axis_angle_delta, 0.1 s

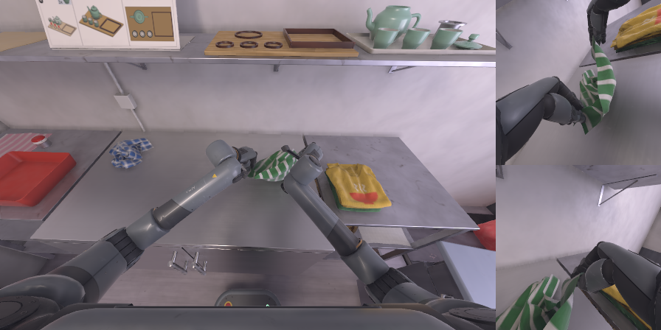R 630 -230 183, 58 10 -81, 55 -78 30, 0, tips 15 42 124, 24 50 125, 6 52 126, -13 47 121. L 582 -7 152, 13 -7 -99, -77 62 -15, 0, tips 16 -39 125, 24 -54 126, 6 -53 127, -13 -48 121. Base. Head 0 49. Camera 128 0 684, 66 0 -75, 0 -100 0

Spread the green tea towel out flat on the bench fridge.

right position: -1.1 0.5 2.0; rotation: -0.34 0.45 0.83 7.3; thumb: 0.7 3.5 -1.9; index: -0.2 -2.2 -1.1; middle: 0.0 -1.4 -0.7; ring: -0.1 0.0 0.0
left position: -1.1 2.1 2.6; rotation: -0.40 -0.35 0.85 4.4; thumb: 0.6 -4.2 -2.1; index: -0.2 2.4 -1.1; middle: 0.0 1.5 -0.8; ring: 0.0 -0.1 0.0
base: 0.0 0.0 0.0
head: -0.1 0.0
